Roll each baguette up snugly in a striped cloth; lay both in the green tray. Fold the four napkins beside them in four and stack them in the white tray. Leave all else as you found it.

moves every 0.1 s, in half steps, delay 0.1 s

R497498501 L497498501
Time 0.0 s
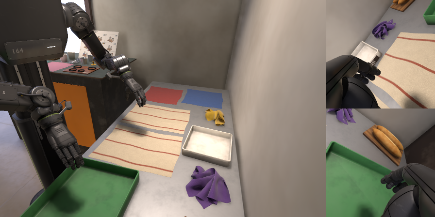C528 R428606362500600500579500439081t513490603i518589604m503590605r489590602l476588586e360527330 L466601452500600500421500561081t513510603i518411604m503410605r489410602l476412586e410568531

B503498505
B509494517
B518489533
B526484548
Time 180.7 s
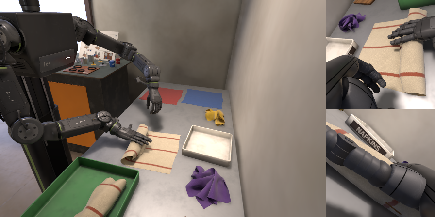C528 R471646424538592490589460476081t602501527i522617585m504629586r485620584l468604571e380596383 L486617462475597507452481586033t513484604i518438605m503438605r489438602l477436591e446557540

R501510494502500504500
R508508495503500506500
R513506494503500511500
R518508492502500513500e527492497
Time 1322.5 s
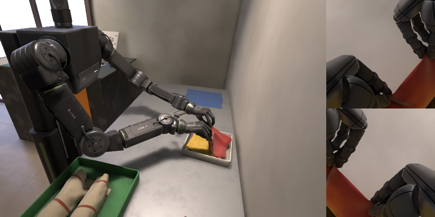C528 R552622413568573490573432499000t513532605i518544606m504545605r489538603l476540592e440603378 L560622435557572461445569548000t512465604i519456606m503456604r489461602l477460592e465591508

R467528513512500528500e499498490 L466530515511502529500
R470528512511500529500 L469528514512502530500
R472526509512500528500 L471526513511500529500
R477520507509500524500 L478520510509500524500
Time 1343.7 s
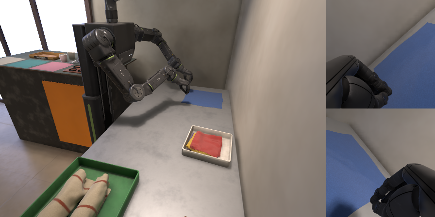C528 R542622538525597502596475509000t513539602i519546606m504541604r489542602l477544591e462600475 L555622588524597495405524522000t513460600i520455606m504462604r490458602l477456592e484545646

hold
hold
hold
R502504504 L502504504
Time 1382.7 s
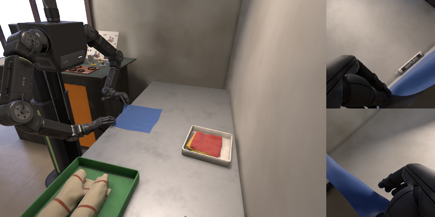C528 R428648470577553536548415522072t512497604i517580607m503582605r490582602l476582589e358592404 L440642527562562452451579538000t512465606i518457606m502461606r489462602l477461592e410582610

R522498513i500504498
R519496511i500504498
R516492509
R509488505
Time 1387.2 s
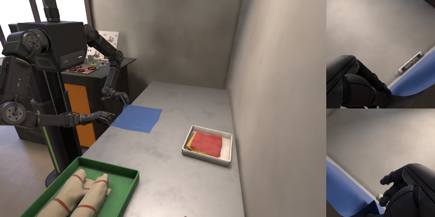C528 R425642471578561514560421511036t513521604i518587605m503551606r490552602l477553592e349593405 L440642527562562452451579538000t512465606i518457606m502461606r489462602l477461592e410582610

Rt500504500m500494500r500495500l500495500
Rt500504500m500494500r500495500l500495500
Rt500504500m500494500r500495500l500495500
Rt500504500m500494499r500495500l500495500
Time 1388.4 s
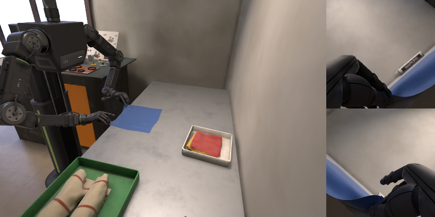C528 R425642471578562513561421511018t513533606i518587605m503540606r490539602l477540592e348594405 L440642527562562452451579538000t512465606i518457606m502461606r489462602l477461592e410582610

Rt500511496i500496501m501496498r500516500l499509501
Rt501518492i500491502m501493496r500518500l500518500
Rt502526487i500485502m501490495r500513500l501515499
Rt500519491m501492496l501508499
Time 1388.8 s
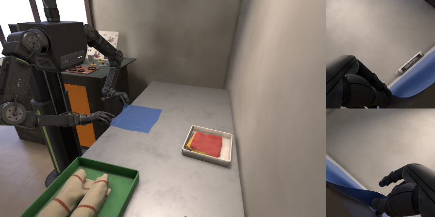C528 R425642471578562513561421511000t515547601i518580606m503537604r489553602l476552593e348594405 L440642527562562452451579538000t512465606i518457606m502461606r489462602l477461592e410582610

Rt499510495
Rt498503499
Rm499498499
hold
hold
Rt497503498
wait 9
Rt497500500i500498501m499500500
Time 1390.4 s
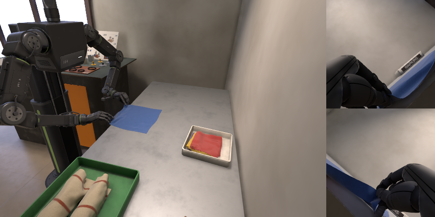C528 R425642471578562513561421511000t518558596i518571607m505533603r489555603l477557592e348594405 L440642527562562452451579538000t512465606i518457606m502461606r489462602l477461592e410582610

R499498502t496487505i500493500m499507501r500501500l500501500
Rt496473507i500488498m499519503r500502500l500502500
Rt498471507i500488498m499522504
R500498500t497469504i500493498m500516501
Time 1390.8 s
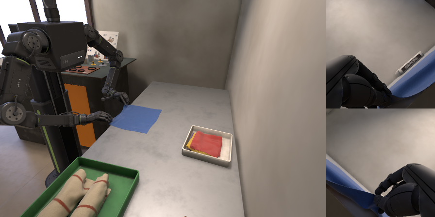C528 R425642471578562513561421511000t515542602i518561606m503545604r489556603l477558592e348594406 L440642527562562452451579538000t512465606i518457606m502461606r489462602l477461592e410582610

Rt498481501m500510500
Rt499492501m500504500
Rt499500500m500501500
Rt500502500m500499500
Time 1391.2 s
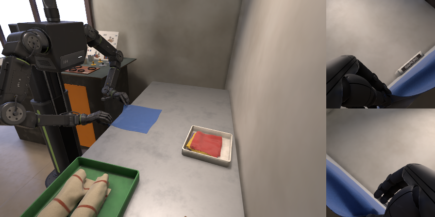C528 R425642471578562513561421511025t513520605i517557605m503558605r489557603l477558592e349594406 L440642527562562452451579538000t512465606i518457606m502461606r489462602l477461592e410582610

R500498500t500502500
R502496501
R505494503
R505494503
R505494503
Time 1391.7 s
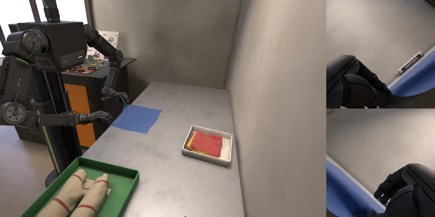C528 R426642471578562513561421511022t512522605i517557605m503557605r489557603l477558592e349594406 L440642527562562452451579538000t512465606i518457606m502461606r489462602l477461592e410582610

R505496503
R505496503
R503496502
R502496501
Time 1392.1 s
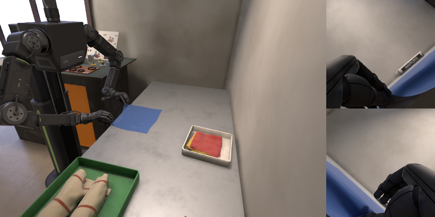C528 R427641472578562513561421511022t512522605i517557605m503557605r489557603l477558592e349594406 L440642527562562452451579538000t512465606i518457606m502461606r489462602l477461592e410582610

hold
R500498500
hold
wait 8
R495500497501498498500t500494500i500506500m500506500r500506500l500506500
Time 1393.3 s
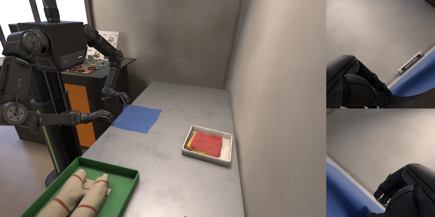C528 R428641472578562513561421511022t512522605i517557605m503557605r489557603l477558592e350594406 L440642527562562452451579538000t512465606i518457606m502461606r489462602l477461592e410582610

R490502497501496498500t500489500i500511500m500512500r500511500l501509500
R483506493501494498500t500484500i500515500m500516500r500512500l500516500
R477508491502490497500t500486500i500513500m500513500r500513500l500513499
R473510486502488497500
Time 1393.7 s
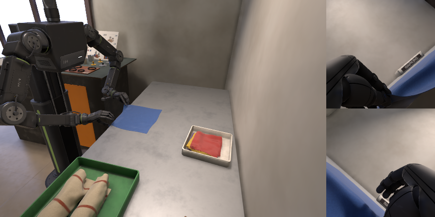C528 R426641471578561516560421512049t512509605i518570605m503571605r489569603l477573592e349593405 L440642527562562452451579538000t512465606i518457606m502461606r489462602l477461592e410582610

R471512485501486494500l500502499
R474514485501486494500r500502499
R478516482501484494500
R481518482501484494500
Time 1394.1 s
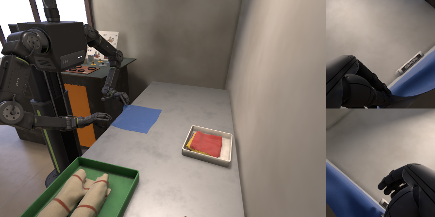C528 R422643469578558522556419516060t512503605i518575605m503575605r489576602l477574592e349591403 L440642527562562452451579538000t512465606i518457606m502461606r489462602l477461592e410582610

R483518481501484494500
R486516485503486495500
R489512487502488497500
hold
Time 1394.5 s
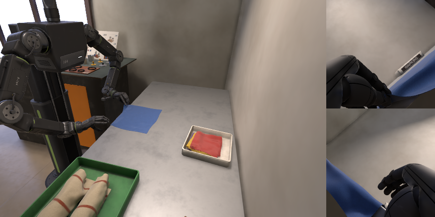C528 R419646466578555530552417520060t512503605i518575605m503575605r489576602l477574592e350589401 L440642527562562452451579538000t512465606i518457606m502461606r489462602l477461592e410582610

R495502497
hold
hold
hold
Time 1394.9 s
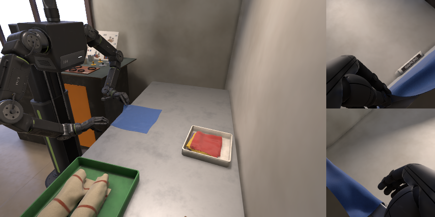C528 R419647466577555532551416521060t512503605i518575605m503575605r489576602l477574592e350589400 L440642527562562452451579538000t512465606i518457606m502461606r489462602l477461592e410582610

R502502501500498496500t500494500i500506500m500506500r500506500l499508497
R505506503502496492500t500489499i500510500m500512500r500509500l500509497
R510512506504494489500t500488499i500509500m500513500r500510500l499511495
R518514508505494487500i500507499l500508496
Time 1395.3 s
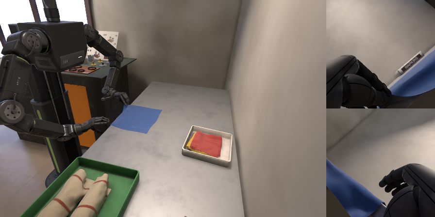C528 R419647466578553533549415521077t512495604i518584605m503584605r489583602l477582589e351589401 L440642527562562452451579538000t512465606i518457606m502461606r489462602l477461592e410582610

R523512511504494489500i500504499r500505500
R525508512l500502499
R527506514
R529502515501498498500
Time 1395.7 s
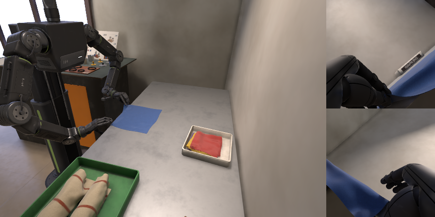C528 R424649468580547537543412520081t512490603i518589604m503590605r489590602l477588586e355593405 L440642527562562452451579538000t512465606i518457606m502461606r489462602l477461592e410582610

R529500515
R530500516
R529500515
R530498513
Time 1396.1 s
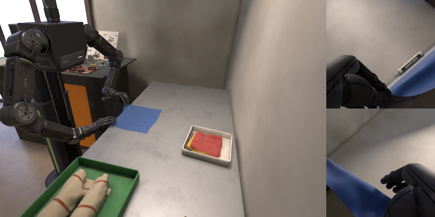C528 R429650471580547538542412520081t512489603i518589604m503590605r489590602l477588586e358594407 L440642527562562452451579538000t512465606i518457606m502461606r489462602l477461592e410582610

R527496514
R523496511
R517490507
R510484506
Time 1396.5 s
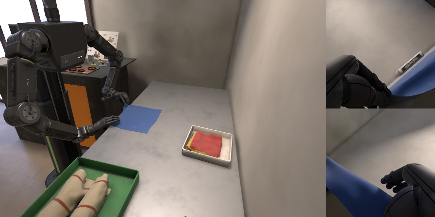C528 R433649473580547538542412520081t512489603i518589604m503590605r489590602l477588586e360596409 L440642527562562452451579538000t512465606i518457606m502461606r489462602l477461592e410582610

R503480502
R499478502
R493480500499502502500
R487480502
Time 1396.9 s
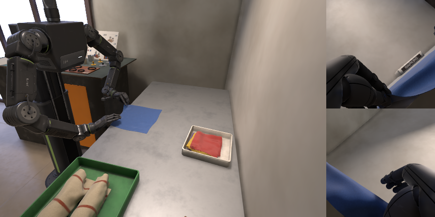C528 R434646473580547537542412520081t512489603i518589604m503590605r489590602l477588586e361595408 L440642527562562452451579538000t512465606i518457606m502461606r489462602l477461592e410582610

R485484503498504503500
R482484503499504502500
R482484503499506502500
R482484503499506502500
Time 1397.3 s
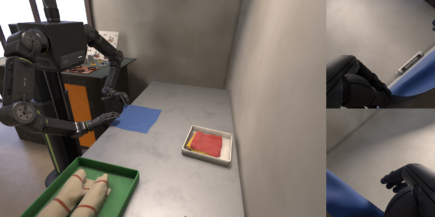C528 R432644473580549535545413520081t512489603i518589604m503590605r489590602l477588586e358594406 L440642527562562452451579538000t512465606i518457606m502461606r489462602l477461592e410582610

R484482504498506503500
R484482504500506504500
R485478503500508504500
R487478502500508504500
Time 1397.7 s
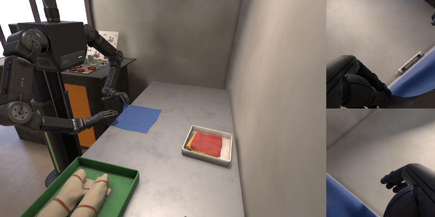C528 R429641474580551532547414519081t512489603i518589604m503590605r489590602l477588586e355593404 L440642527562562452451579538000t512465606i518457606m502461606r489462602l477461592e410582610

R490476501497510505500
R492478502497510505500
R493476500497510505500
R495478501500508504500
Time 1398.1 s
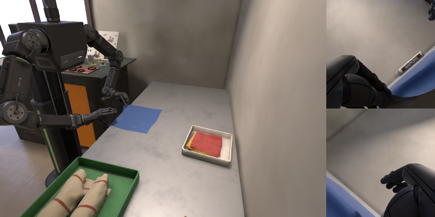C528 R428637474580554527551416517081t512489603i518589604m503590605r489590602l477588586e352592403 L440642527562562452451579538000t512465606i518457606m502461606r489462602l477461592e410582610

R496480500500506504500
R498486499
R498492499499504502500
hold
